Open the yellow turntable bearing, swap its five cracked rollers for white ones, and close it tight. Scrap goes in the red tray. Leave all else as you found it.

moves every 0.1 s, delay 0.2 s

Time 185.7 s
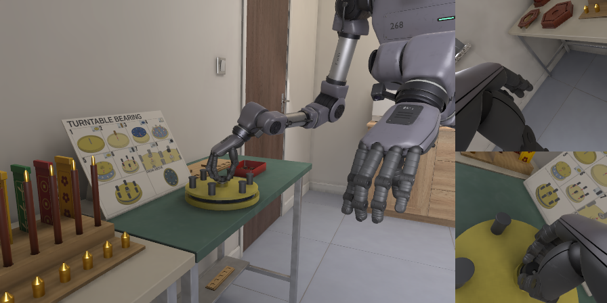C511 R497571509500600498402500479018t517533623i522562624m505570625r488562622l469563609e592518556 L552538363500600500580500560096t515512623i526395624m505394625r484394622l460398603e626510432

R500500501500500500500
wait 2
Rt500523491r500497499
R500500502t500515495i500494498m500490497r500498499
R499499504501501499500t500504499i500499499m500498499r500499500
R499499505t500499500i500501500m500501500r500501500
R499499505502500500500l500501500
Ri500500499r500501500l500502500
Rt499500500i500500499m500501500r500502500
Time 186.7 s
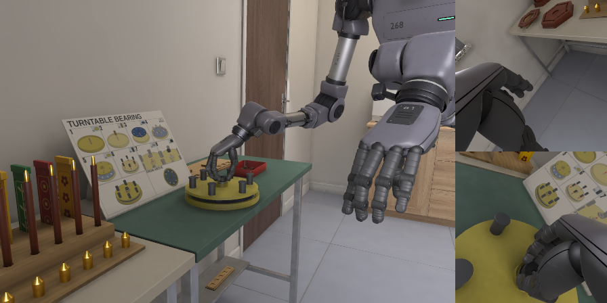C511 R497571509500600498402500480019t519532623i522562625m505570626r488561621l469561609e591517556 L552538363500600500580500560096t515512623i526395624m505394625r484394622l460398603e626510432

R498499504500499500500t499497500i500502500m500503500r500504500l499504500
Rt498490500i501509500m500507499r499510500l498509500
R499498503501500500500t497493500i501506500m500502499r499506500l499506500
R500494501501501500500t496491501i501508501m500503500r499507500l498508500
R501488498501502500500t498495501i500504501m500502500r500504500
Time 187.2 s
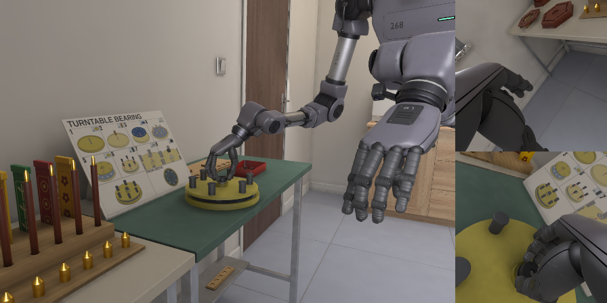C511 R497570510500600499402500479029t519527624i522567625m505574626r487567621l468567609e591517557 L552538363500600500580500560096t515512623i526395624m505394625r484394622l460398603e626510432

R500482499t499494500i501506500m500506500r499507501l498508500
R500477500t500493500i501507500m500508500r499509501l498508500
R502476500501501500500t500490500i501510500m500510500r499511500l498510500
R507476499500505500500t500489500i501511500m500510500r499511500
R518476497500513500500t500491500i501508500m500507500r499508500l499507499
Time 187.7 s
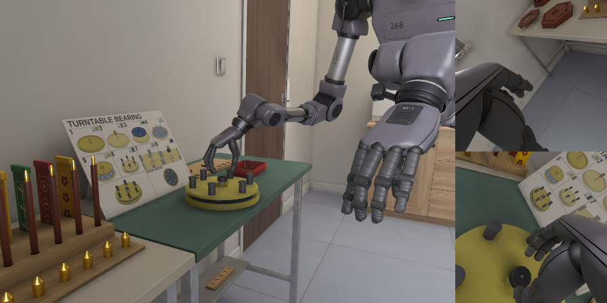C511 R497563510500600500402500481048t515516624i523578625m505582625r486578622l465579610e590517558 L552538363500600500580500560096t515512623i526395624m505394625r484394622l460398603e626510432

R530477497500521500500m500503500
R541477495500529500500m500499500
R542479495500530499500
R532484496500523499500
R519490498501514500500
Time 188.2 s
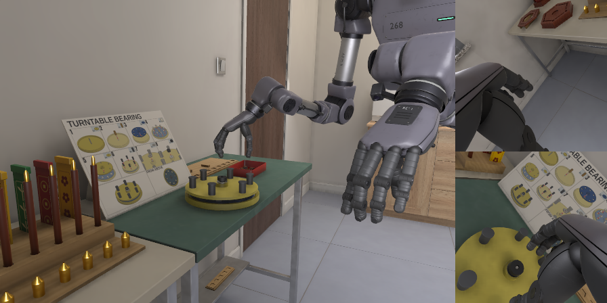C511 R508550509499600500400499510070t515504624i524589625m505591625r485589622l463589609e601520548 L552538363500600500580500560096t515512623i526395624m505394625r484394622l460398603e626510432

R508496499501506500500
hold
hold
R500500500
hold
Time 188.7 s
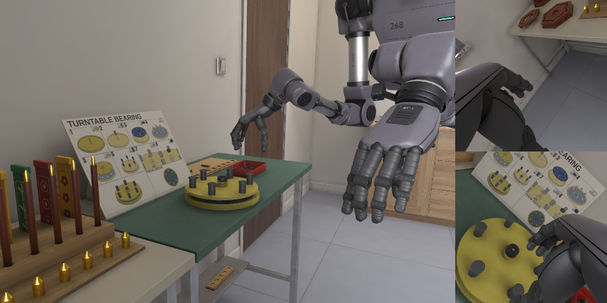C511 R518546507500600500406500533070t515504624i524589625m505590625r485589622l463589609e611521535 L552538363500600500580500560096t515512623i526395624m505394625r484394622l460398603e626510432

hold
hold
hold
hold
hold
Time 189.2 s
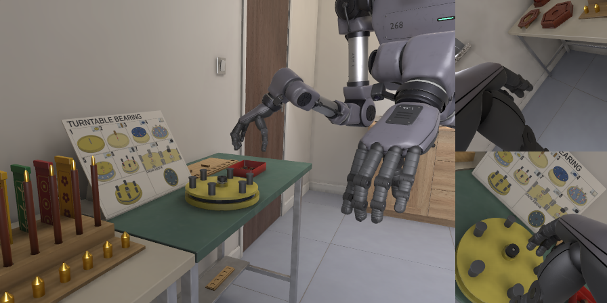C511 R518546507500600500405500533070t515504624i524589625m505590625r485589622l463589609e611521535 L552538363500600500580500560096t515512623i526395624m505394625r484394622l460398603e626510432

hold
hold
hold
hold
hold
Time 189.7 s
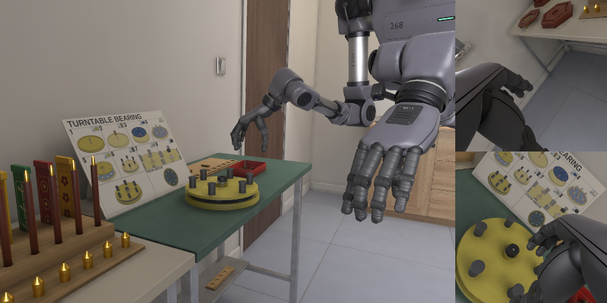C511 R518546507500600500405500533070t515504624i524589625m505590625r485589622l463589609e611521535 L552538363500600500580500560096t515512623i526395624m505394625r484394622l460398603e626510432

done
